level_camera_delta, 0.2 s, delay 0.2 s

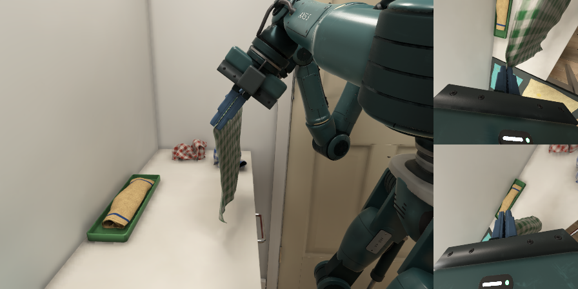R 39 132 778, -81 58 10, 49 58 65, 2. L 4 128 512, -58 81 7, 80 59 -10, 2. Base. Camera 1208, 0 32 95, 100 0 0

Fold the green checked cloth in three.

R499500499500500500498 L500500502500500500498
